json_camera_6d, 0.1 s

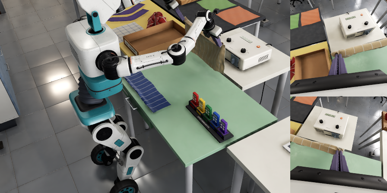R 429 -306 1800, 48 44 76, 57 50 -65, 3. L 250 -528 2082, 55 52 66, 32 59 -74, 2. Base. Camera 1999, -9 -76 -65
{"right": {"position": [0.429, -0.306, 1.800], "rotation": [0.663, -0.748, 0.010, 0.571, 0.497, -0.654], "gripper": 0.003}, "left": {"position": [0.250, -0.528, 2.082], "rotation": [0.772, -0.616, -0.155, 0.324, 0.591, -0.739], "gripper": 0.002}, "base": [0.000, 0.000, 0.000]}

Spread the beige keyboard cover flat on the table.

{"right": {"position": [0.406, -0.274, 1.813], "rotation": [0.680, -0.732, 0.041, 0.570, 0.494, -0.657], "gripper": 0.004}, "left": {"position": [0.228, -0.493, 2.092], "rotation": [0.794, -0.594, -0.130, 0.324, 0.595, -0.735], "gripper": 0.000}, "base": [0.000, 0.000, 0.000]}
